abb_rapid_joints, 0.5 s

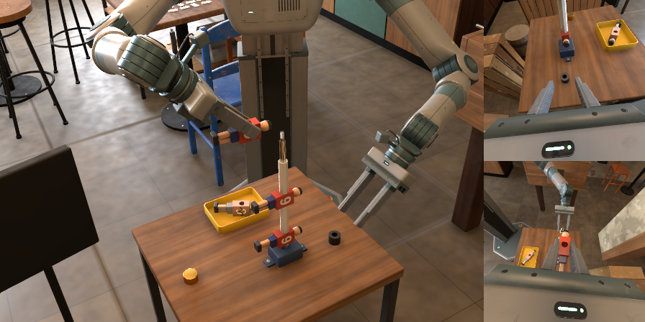R joints 83 22 -60 55 -68 99 -74, 716 -83 407, -26 64 -72, 92 38 0, 24. L joints 26 40 -39 100 -110 54 -34, 615 154 69, 32 -64 -69, -89 -45 0, 54. Torso joints 767. Base. Camera 1607 -67 978, -81 -3 -59, 1 100 -6
T_ROB_R: MoveAbsJ [82.5,21.8,-59.8,54.9,-68.1,98.9,-74.2], vmax, fine, tool0;
T_ROB_R: g_MoveTo 24.3;
T_ROB_L: MoveAbsJ [25.6,40.0,-39.4,99.5,-109.7,54.3,-34.1], vmax, fine, tool0;
T_ROB_L: g_MoveTo 54.5;
Set_torso [767.3];
Set_base [0.0,0.0,0.0];

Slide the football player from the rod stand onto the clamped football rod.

T_ROB_R: MoveAbsJ [80.8,18.9,-60.2,63.1,-67.6,96.0,-68.7], vmax, fine, tool0;
T_ROB_R: g_MoveTo 0.0;
T_ROB_L: MoveAbsJ [25.7,39.9,-39.4,99.6,-109.8,54.4,-33.9], vmax, fine, tool0;
Set_base [0.0,-0.2,0.0];
